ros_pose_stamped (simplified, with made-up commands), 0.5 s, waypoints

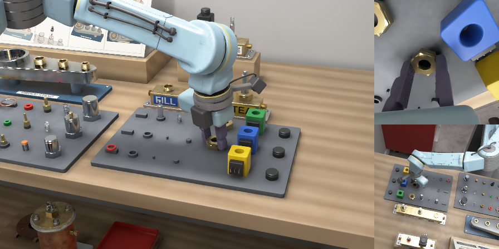R 510 -463 27, 15 -8 -99, -48 -88 0, 30. Camera -237 -680 496, 82 31 -49, 34 -94 -3
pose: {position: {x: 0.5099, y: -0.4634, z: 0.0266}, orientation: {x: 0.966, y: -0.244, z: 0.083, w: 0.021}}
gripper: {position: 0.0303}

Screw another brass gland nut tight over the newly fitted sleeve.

pose: {position: {x: 0.5273, y: -0.4514, z: 0.0616}, orientation: {x: 0.966, y: -0.244, z: 0.084, w: 0.021}}
gripper: {position: 0.0206}
